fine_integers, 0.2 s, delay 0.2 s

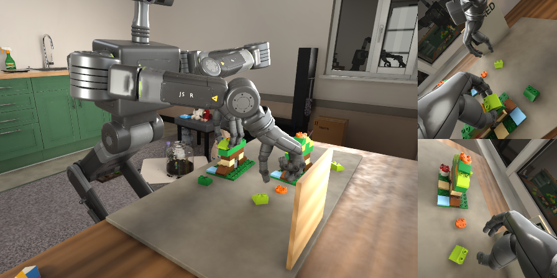R 661 -118 832, 0 0 -100, 67 74 0, 42, tips 14 18 124, 24 75 125, 6 75 125, -10 40 66, -22 39 59. L 461 -43 857, 0 0 -100, -99 15 0, 32, tips 15 -23 124, 24 -71 125, 7 -69 126, -10 -40 66, -22 -39 60. Base. Camera 880 -691 1117, -57 76 -31, 80 60 1
66077,-11806,83152,11347,29279,57,4169,1442,1813,12422,2378,7499,12496,591,7464,12502,-965,4005,6592,-2161,3922,5914,46112,-4309,85740,20486,-23816,5,3163,1521,-2322,12444,2359,-7063,12513,664,-6907,12560,-1010,-4020,6627,-2173,-3873,5971,0,0,0

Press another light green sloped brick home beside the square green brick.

66077,-11782,83150,11345,29278,50,4198,1439,1775,12422,2376,7505,12494,590,7451,12500,-967,3996,6592,-2116,3907,5857,46101,-4313,85745,20483,-23819,3,1487,1508,-2564,12371,2366,-6966,12527,673,-6499,12516,-1013,-4023,6624,-2148,-3868,5977,0,-9,-3
